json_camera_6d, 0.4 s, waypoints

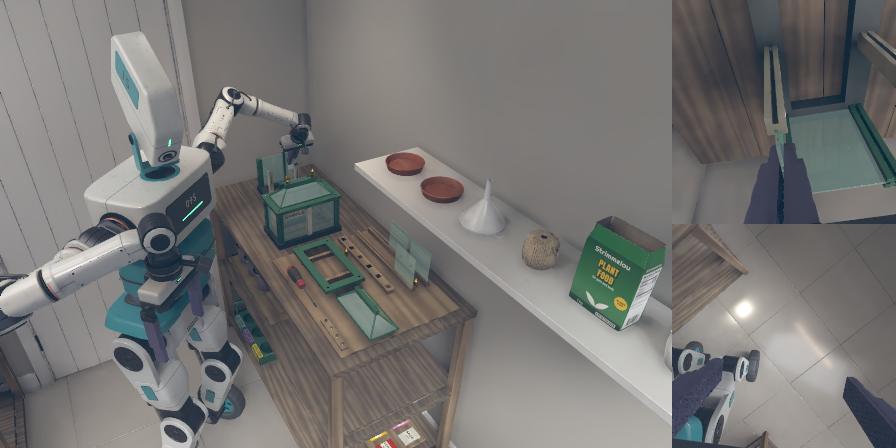R -331 231 1118, 0 83 56, -32 53 -79, 128. L -191 -266 2211, -26 45 86, -87 27 -40, 2. Base. Camera 1159, 0 -83 -56
{"right": {"position": [-0.331, 0.231, 1.118], "rotation": [0.948, 0.177, -0.264, -0.318, 0.532, -0.785], "gripper": 0.128}, "left": {"position": [-0.191, -0.266, 2.211], "rotation": [0.414, 0.852, -0.320, -0.873, 0.272, -0.404], "gripper": 0.002}, "base": [0.000, 0.000, 0.000]}

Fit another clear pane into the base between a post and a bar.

{"right": {"position": [-0.331, 0.231, 1.118], "rotation": [0.948, 0.177, -0.264, -0.318, 0.531, -0.785], "gripper": 0.128}, "left": {"position": [-0.191, -0.253, 2.219], "rotation": [0.413, 0.853, -0.320, -0.874, 0.272, -0.403], "gripper": 0.000}, "base": [0.000, 0.000, 0.000]}
